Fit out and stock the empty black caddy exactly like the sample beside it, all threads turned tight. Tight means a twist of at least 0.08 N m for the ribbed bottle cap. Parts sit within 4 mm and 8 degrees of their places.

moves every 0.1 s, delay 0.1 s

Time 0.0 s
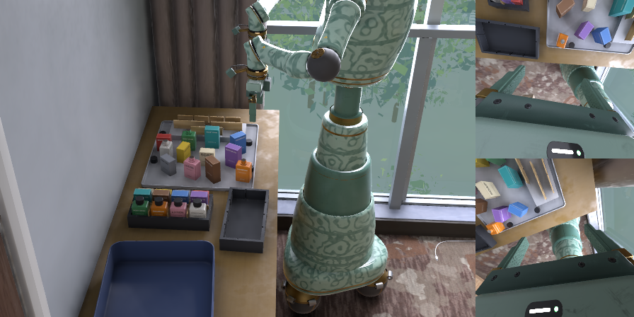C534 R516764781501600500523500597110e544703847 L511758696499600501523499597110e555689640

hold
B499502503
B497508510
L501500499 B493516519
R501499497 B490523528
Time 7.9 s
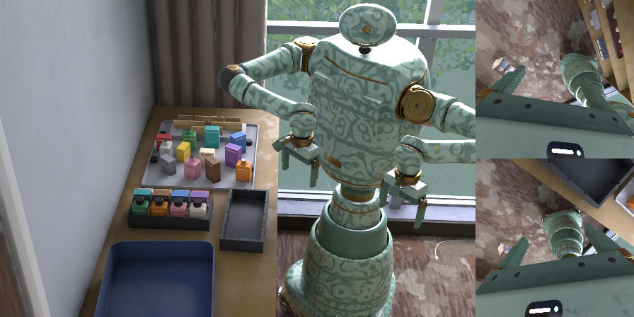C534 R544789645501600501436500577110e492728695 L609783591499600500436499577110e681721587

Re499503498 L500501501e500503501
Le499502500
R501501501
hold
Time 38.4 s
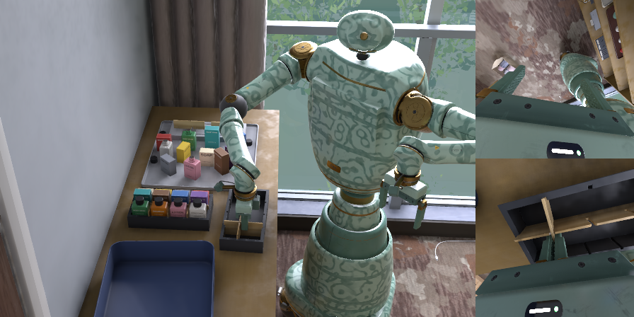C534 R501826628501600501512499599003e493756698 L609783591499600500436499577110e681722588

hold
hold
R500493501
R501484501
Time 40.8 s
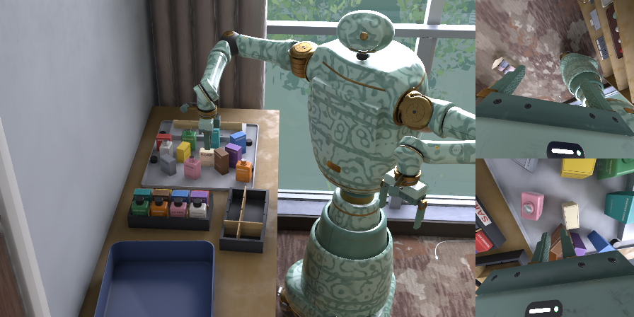C534 R469808721501600500510500599022e491738785 L609783591499600500436499577110e681722588

R481499552
R481499552
R481499553500499500500
R482500553
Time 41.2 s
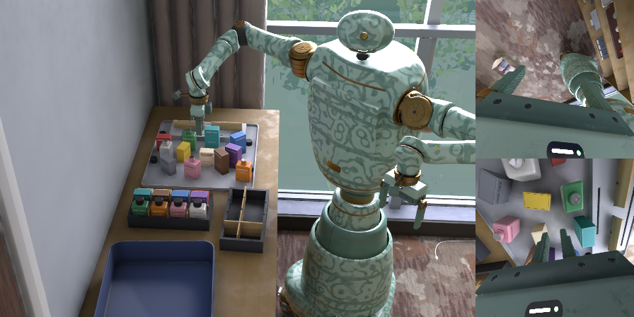C534 R461808744501600500509500600022e502734798 L609783591499600500436499577110e681722588

R481500554
R481499552
R482500551e512499509
R482501550
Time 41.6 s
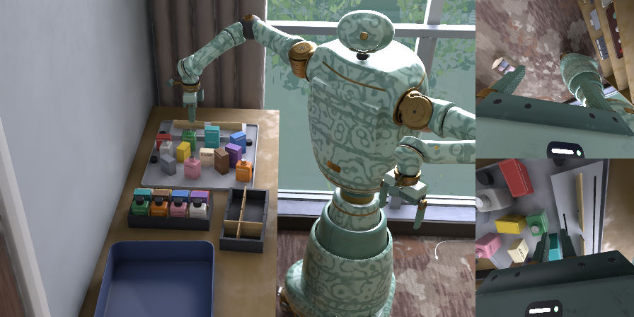C534 R453807767501600500509500600022e510730804 L609783591499600500436499577110e681722588

R486506538
R492514522
R496513509
R499505502
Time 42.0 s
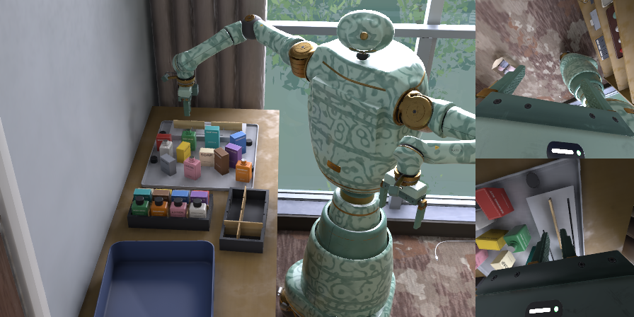C534 R448812782501600500509500600022e511731805 L609783591499600500436499577110e681722588

hold
hold
R500500500
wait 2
R500500499
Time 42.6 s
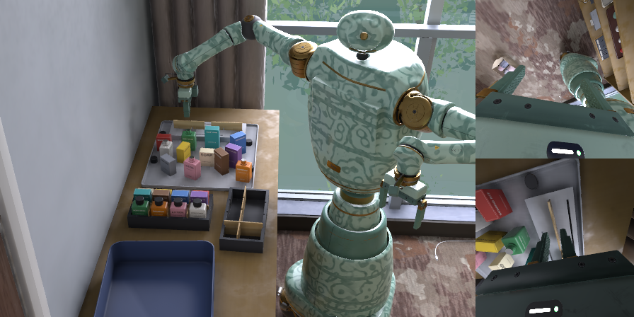C534 R448812782500600500509500600022e511731805 L609783591499600500436499577110e681722587

hold
hold
R500502500
R500509501
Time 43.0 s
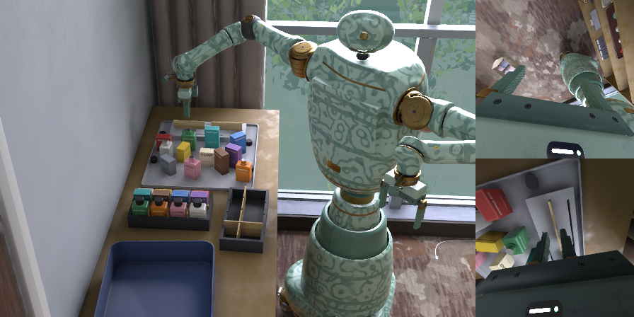C534 R448813781500600500509500600022e511731805 L609783591499600500436499577110e681722587

R500516501
R499521500
R500522500
R500519501
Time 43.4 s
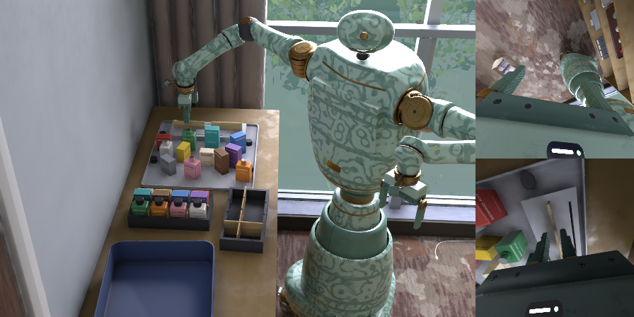C534 R448820782501600500509500600022e509732804 L609783591499600500436499577110e681722588

R500516500
R500509500
R500503500
hold
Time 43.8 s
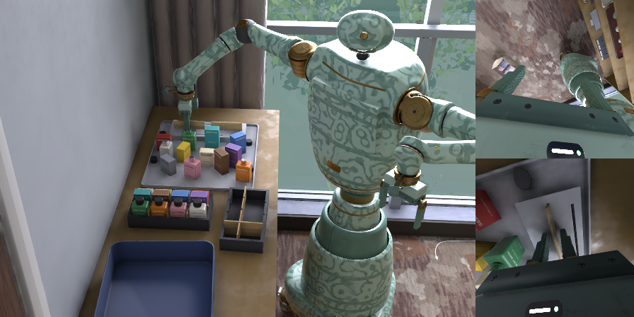C534 R448826782500600500509499600022e506734802 L609783591499600500436499577110e681722588

hold
R501499500500500500478
hold
hold
R500500500
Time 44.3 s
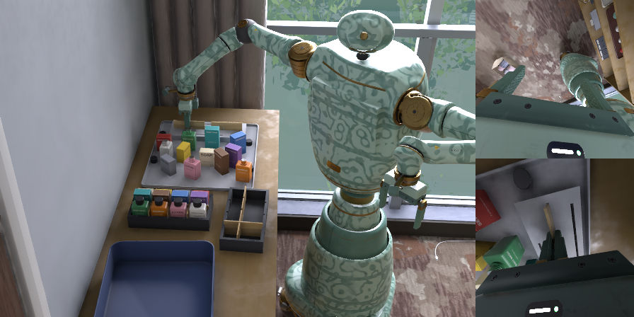C534 R448826782500600500509499600003e506733802 L609783591499600500436499577110e681722587

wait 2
R500498500
R500490500
R500482500
R501476500
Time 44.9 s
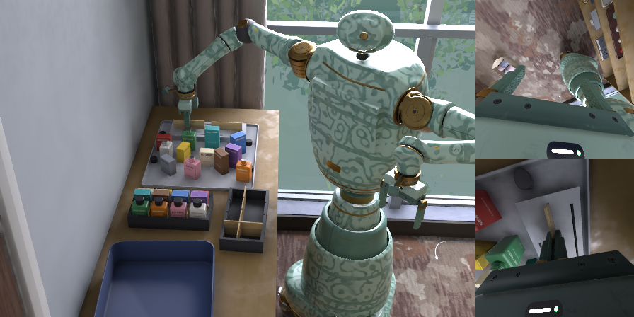C534 R448824782500600501509499600003e507733802 L609783591499600500436499577110e681722587

R501470500
R501461498e511497508
R502456495
R508464482
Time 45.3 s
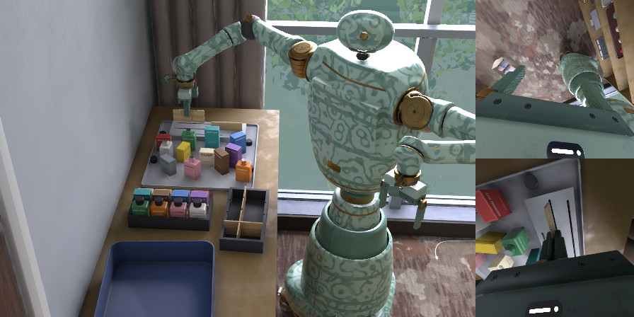C534 R448811781500600500508500600003e511731805 L609783591499600500436499577110e681722587

R514477468501498499500
R517489461501492499500
R517497459500486499500
R515500465499482499500
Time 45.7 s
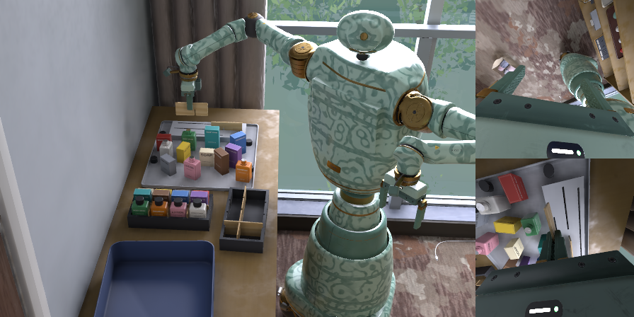C534 R454799767500600502500498600003e512730806 L609783591499600500436500577110e681722588

R512500473499481500500
R510500477499481500500
R510499477500482500500
R510499477500482500500
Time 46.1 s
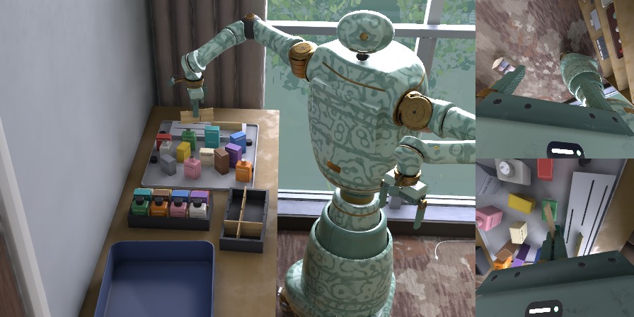C534 R458800756500600501475499597003e510730804 L609783591499600500436499577110e681722588

R510499477500481499500
R510500477500481499500
R509500477500482500500
R510499477499481500500
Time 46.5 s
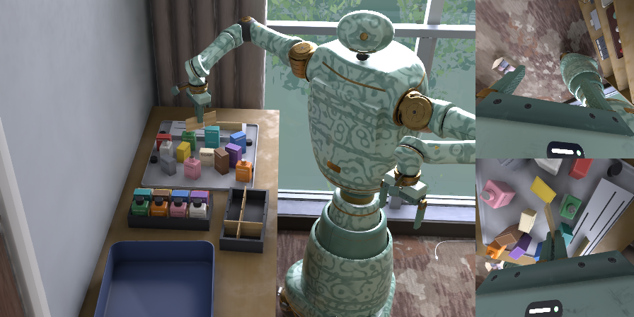C534 R463800745501600501446499584003e505732800 L609783591499600500436499577110e681722588

R510499477499481500500
R510499477500482500500
R510499478500482500500
R510500477500481500500
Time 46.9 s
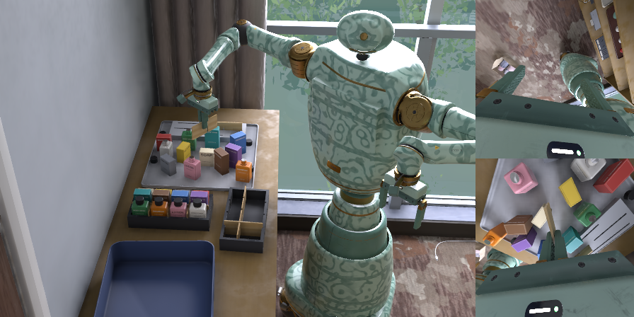C534 R466799736500600501427500568003e501733798 L609783591499600500436499577110e681722588

R510500477500481500500
R509499478500482500500
R510499477500482500500
R510499477500481500500e487502484
